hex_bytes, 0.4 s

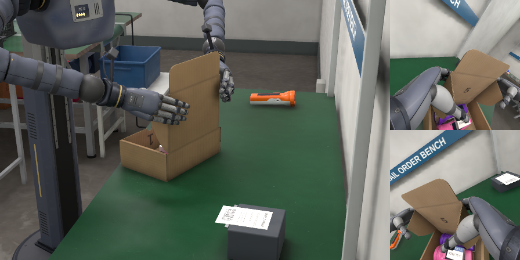R -75 505 1458, 55 42 72, 79 1 -61, 96, tips 15 -13 123, 21 105 124, 4 106 125, -12 107 121, -28 103 103. L 30 507 1596, -55 42 -72, -80 -1 61, 96, tips 15 13 123, 21 -105 124, 4 -106 126, -13 -106 122, -28 -105 102. Base. Camera 1478, 0 37 93, 100 1 0

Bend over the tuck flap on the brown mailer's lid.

7E57C87DB8008008000008018047FE8008008008008008008008008008008177EF7ED83B7E680080080000080480D7F8800800800800800800800800800800800800800800800
